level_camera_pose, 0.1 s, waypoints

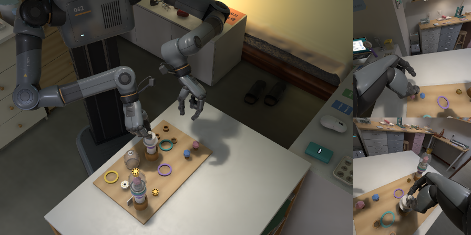R -116 1123 895, 36 93 5, -13 11 -99, 1, tips 16 35 123, 25 59 124, 6 45 63, -14 43 56. L 31 1037 911, -21 90 -37, -92 -5 39, 15, tips 17 -24 124, 25 -68 125, 6 -44 75, -13 -41 66. Camera 1279, -1 76 65, 100 1 0
R471781474536593505487511401001t500500500i500500500m500500500r500500500 L508759478479590463408495539015t500500500i500500500m500500500r500500500

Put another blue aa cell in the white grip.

R471780474537593505487510401004t500497500i500502500 L508759478479590463408495539014i500499499
